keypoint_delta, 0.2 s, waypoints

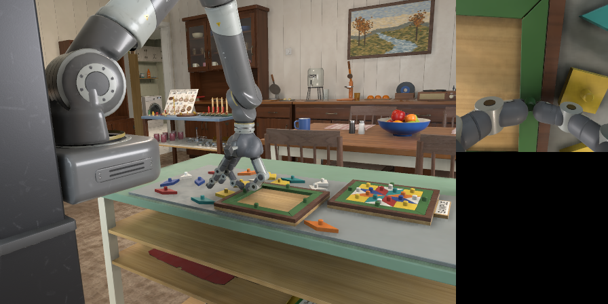R 38 317 1019, -3 100 2, -82 -3 57, 4, tips 0 -16 158, 30 111 168, 0 11 160, -30 111 168. Base. Camera 357, -1 19 98, 100 4 0

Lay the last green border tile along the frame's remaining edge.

R500500500496500503504500498t500505497i500504497m500494497r500504497 B500500500
